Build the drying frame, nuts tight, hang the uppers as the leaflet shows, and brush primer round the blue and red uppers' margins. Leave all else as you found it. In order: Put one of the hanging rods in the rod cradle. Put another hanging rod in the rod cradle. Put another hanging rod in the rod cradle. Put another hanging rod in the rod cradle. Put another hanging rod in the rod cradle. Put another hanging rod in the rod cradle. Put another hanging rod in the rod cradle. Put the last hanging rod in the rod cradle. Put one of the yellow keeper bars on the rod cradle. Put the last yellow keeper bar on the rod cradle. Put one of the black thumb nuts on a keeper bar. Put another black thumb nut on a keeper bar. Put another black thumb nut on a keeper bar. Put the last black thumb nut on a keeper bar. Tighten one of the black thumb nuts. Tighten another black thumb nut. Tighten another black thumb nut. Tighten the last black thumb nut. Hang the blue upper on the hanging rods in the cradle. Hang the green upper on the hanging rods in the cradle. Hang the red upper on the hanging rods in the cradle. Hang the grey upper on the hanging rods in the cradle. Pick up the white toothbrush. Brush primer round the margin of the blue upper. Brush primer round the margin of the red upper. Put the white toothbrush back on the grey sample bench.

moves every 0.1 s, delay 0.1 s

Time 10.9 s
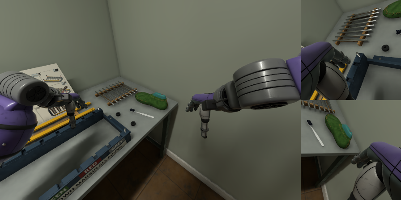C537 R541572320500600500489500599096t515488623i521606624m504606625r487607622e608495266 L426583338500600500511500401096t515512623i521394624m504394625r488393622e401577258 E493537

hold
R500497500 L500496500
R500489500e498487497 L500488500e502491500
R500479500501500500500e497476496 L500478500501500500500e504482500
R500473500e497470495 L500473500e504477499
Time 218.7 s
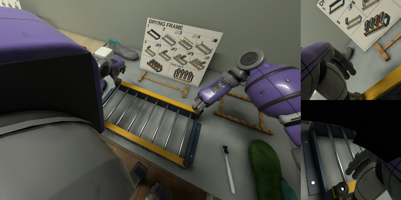C557 R559608311500600500408500462036t515521624i524572626m506572625r490540566e586559252 L460606360481595524464516408036t515478624i524428625m506428625r490460566e426599270 E540557

R500500500 L495500502497482495500
L494501502497482494500
L494501503497482494500
L494500503497482494500
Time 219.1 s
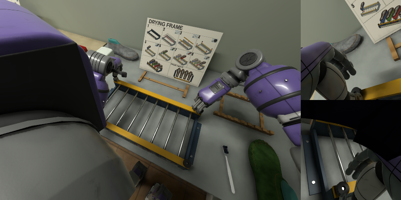C557 R559609311500600500408500461036t515521624i524572626m506572625r490540566e586560253 L458606360485598515491513401036t515478624i524428625m506428625r490460566e434602273 E540557

L494500503497482494500
L494501502497482494500
L494501502497482494500
L494501503497482494500
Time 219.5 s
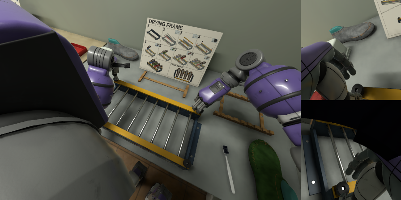C557 R559609311500600500408500461036t515521624i524572626m506572625r490540566e586560253 L455606361491599507519508402036t515478624i524428625m506428625r490460566e442604277 E540557

L494500503497482495500
L494502502497484495500
L495506501498488496500e506500504
L497507501499492498500e498500501
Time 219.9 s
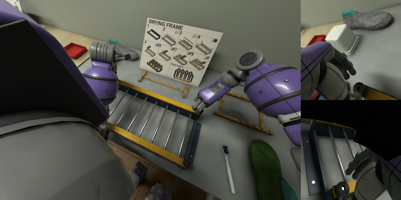C557 R559609311500600500408500461036t515521624i524572626m506572625r490540566e586560253 L453607362499600501543501410036t515478624i524428625m506428625r490460566e449604281 E540557

hold
L500501500500499500500
hold
L500500500
hold
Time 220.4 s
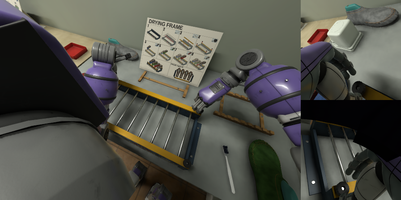C557 R559608311500600500408500461036t515521624i524572626m506572625r490540566e586560253 L453609362500600500548500412036t515478624i524428625m506428625r490460566e449604282 E540557

hold
R499500500
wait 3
R500506500t500502500i500498500 L500506500t500499500m500501500
R501512500t500507499i499496499m500497499r500500499 L500512500t500493499i500503500m500504499r500500499
R500515500t500502500i500499500m500499500r499500500 L500515500t500499500i500501500m500501500r500501500e496501491
